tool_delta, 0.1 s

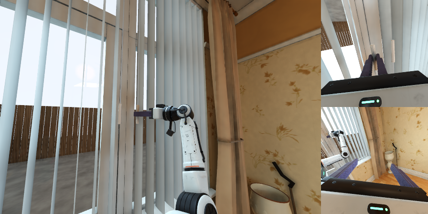R 397 194 -218, 14 15 98, 92 36 -18, 128. L -122 -16 574, -87 0 49, -49 0 -87, 16. Camera 1334, 0 -9 100, 100 0 0

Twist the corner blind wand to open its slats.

R500500500 L501500499482500500484
